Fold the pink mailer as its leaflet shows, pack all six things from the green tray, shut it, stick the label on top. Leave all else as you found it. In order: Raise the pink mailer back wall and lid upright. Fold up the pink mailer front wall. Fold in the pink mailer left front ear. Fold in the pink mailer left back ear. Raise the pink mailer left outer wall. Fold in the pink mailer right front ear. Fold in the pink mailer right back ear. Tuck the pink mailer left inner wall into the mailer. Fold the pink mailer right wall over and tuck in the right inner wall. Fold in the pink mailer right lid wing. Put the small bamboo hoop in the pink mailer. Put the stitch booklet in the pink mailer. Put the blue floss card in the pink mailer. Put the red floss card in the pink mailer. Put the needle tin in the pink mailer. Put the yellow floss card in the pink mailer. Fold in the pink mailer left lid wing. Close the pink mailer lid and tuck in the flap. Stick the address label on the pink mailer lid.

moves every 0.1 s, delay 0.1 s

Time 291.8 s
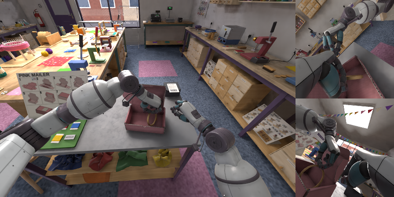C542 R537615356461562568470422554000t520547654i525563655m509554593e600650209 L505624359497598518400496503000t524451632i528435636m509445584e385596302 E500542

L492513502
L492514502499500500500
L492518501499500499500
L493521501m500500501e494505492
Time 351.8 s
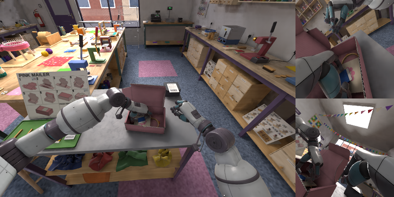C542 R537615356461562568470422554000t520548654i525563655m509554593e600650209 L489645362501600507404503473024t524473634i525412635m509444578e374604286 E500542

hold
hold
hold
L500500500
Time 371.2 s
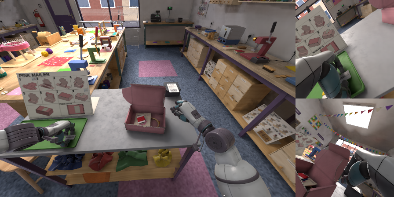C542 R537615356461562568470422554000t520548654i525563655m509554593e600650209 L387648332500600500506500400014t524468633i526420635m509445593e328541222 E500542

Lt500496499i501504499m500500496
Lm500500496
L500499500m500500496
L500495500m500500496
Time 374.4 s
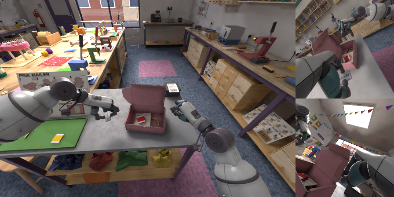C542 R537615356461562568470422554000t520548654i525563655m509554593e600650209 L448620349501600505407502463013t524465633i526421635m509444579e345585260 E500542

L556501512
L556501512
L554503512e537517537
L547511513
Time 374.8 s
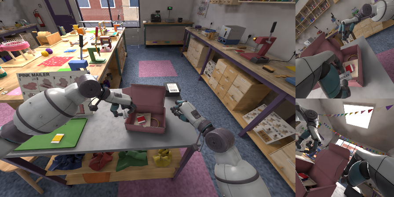C542 R537615356461562568470422554000t520548654i525563655m509554593e600650209 L471620354501600504407502463013t524465633i526421635m509444579e361596277 E500542

L538521514501500500500
L525531514
L514535513
L505532509
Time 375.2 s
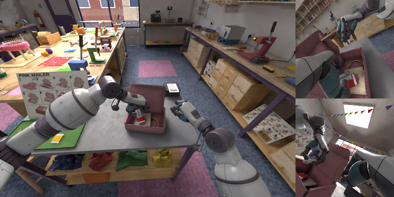C542 R537615356461562568470422554000t520548654i525563655m509554593e600650209 L487628359500600504407502463013t524465633i526421635m509444579e373602287 E500542

L502525505
L500519502
L500515500
hold
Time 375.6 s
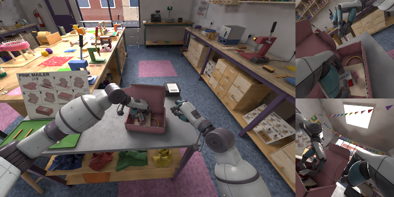C542 R537615356461562568470422554000t520548654i525563655m509554593e600650209 L489639362500600505407502463013t524465633i526421635m509444579e376607286 E500542

L500503499
hold
L500501500
hold
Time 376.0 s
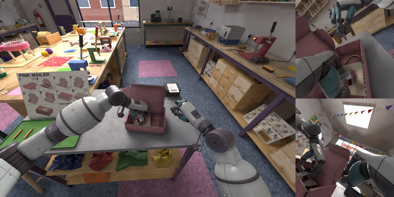C542 R537615356461562568470422554000t520548654i525563655m509554593e600650209 L489641362500600505407502463013t524465633i526421635m509444579e376608285 E500542

hold
hold
hold
hold
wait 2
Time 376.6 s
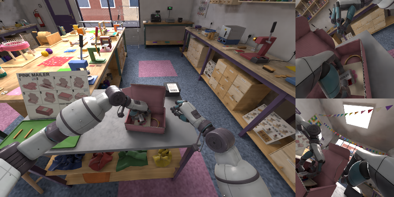C542 R537615356461562568470422554000t520548654i525563655m509554593e600650209 L489641362500600505407502463013t524465633i526421635m509444579e376608285 E500542

Lt500499499i501503499
Lt500499500i500501500
Lt500501500i500499500
hold
Lt500502500i500498500
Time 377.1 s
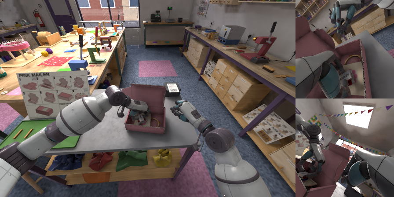C542 R537615356461562568470422554000t520548654i525563655m509554593e600650209 L489641362500600505407502463013t524466633i526421635m509444579e376608285 E500542

Lt500502500
Lt500504500i499495500m500501504
Lt500507501i499492500m500500507
Lt499509502i498490500m500500507
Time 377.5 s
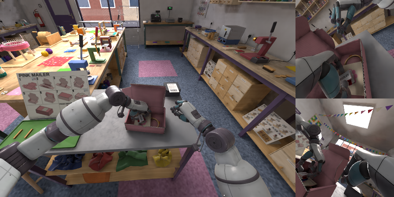C542 R537615356461562568470422554000t520548654i525563655m509554593e600650209 L489641362500600505407502463019t524470633i526416635m509445581e376608285 E500542

Lt498509506i498490504m500500507
Lt499505503m500501506
Lm500501505
hold
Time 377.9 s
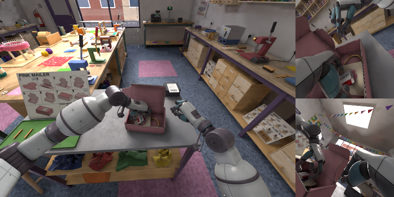C542 R537615356461562568470422554000t520548654i525563655m509554593e600650209 L489641362500600505407502463034t523479638i524405639m509445591e376608285 E500542

hold
L499496500m500500501
L499486498
L497472495
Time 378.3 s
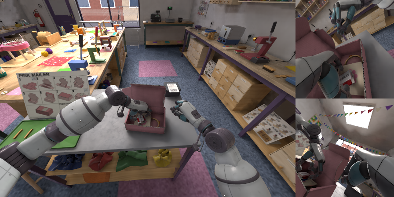C542 R537615356461562568470422554000t520548654i525563655m509554593e600650209 L489640362500600505407502463034t523479637i523405639m509446593e376608285 E500542

L494459489
L486455487
L471463488
L457476491
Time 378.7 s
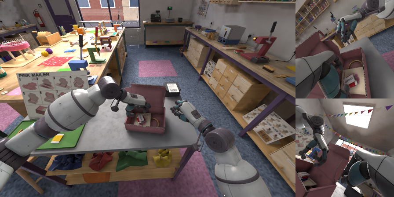C542 R537615356461562568470422554000t520548654i525563655m509554593e600650209 L485624358500600506407503463034t523479637i523405639m509446593e372602286 E500542

L448488495
L444496497e464478469
L443500496e464477466
L443500494499502500500
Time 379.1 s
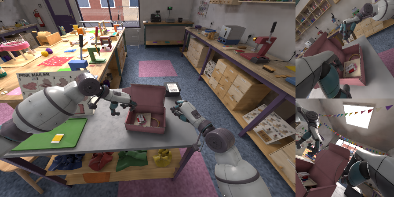C542 R537615356461562568470422554000t520548654i525563655m509554593e600650209 L464619355501600506407503463034t523479637i523405639m509446593e358594275 E500542

L444501490499505501500
L445502487499507501500
L446503484498508501500
L447504483498508500500
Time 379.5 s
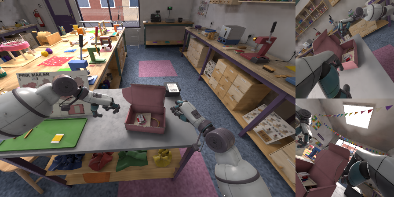C542 R537615356461562568470422554000t520548654i525563655m509554593e600650209 L441620351500600505405502470034t523479637i523405639m509446593e345584260 E500542

L447503482498508500500
L447504482498508501500
L447504482498508501500
L446505482498508501500e485468472
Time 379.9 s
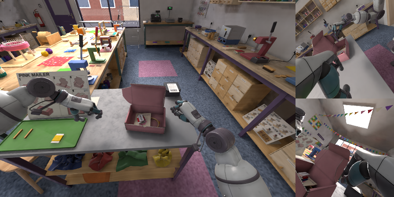C542 R537615356461562568470422554000t520548654i525564655m509554593e600650209 L419621343501600503402501481034t523479637i523405639m509446593e336573246 E500542

L446504482498508501500
L446503482498508501500
L447504482498508501500
L447506483498507501500
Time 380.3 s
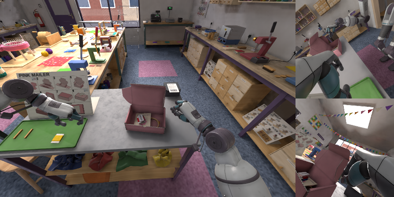C542 R537615356461562568470422554000t520548654i525564655m509554593e600650209 L397622336500600502400501492034t523479637i523405639m509446593e331560235 E500542

L449511485498507501500
L453517489499506501500
L461527495
L472529499
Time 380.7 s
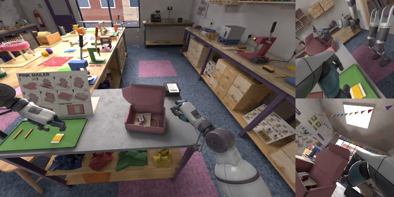C542 R537615356461562568470422554000t520548654i525564655m509554593e600650209 L376627330500600501400500501034t523479637i523405639m509446593e329551229 E500542

L486519501
hold
hold
L501500499
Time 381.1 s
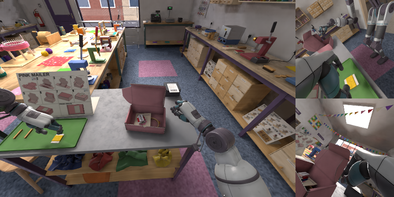C542 R537615356461562568470422554000t520548654i525564655m509554593e600650209 L371633330500600500400500502034t523479637i523405639m509446593e329553229 E500542

hold
hold
hold
L500511500
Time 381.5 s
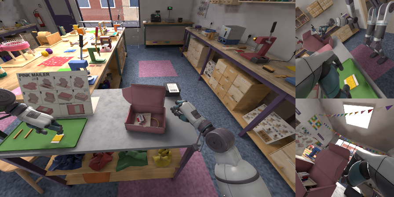C542 R537615356461562568470422554000t520548654i525564655m509554593e600650209 L371633330499600500400499502034t523479637i523405639m509446593e329553229 E500542

L500521500
L500526499
L500521500500501500500
L501517500
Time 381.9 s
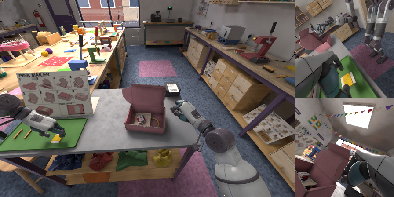C542 R537615356461562568470422554000t520548654i525564655m509554593e600650209 L371641330500600500400500502034t523479637i523405639m509446593e330557230 E500542

L501513500
L500510500
L500508500
hold
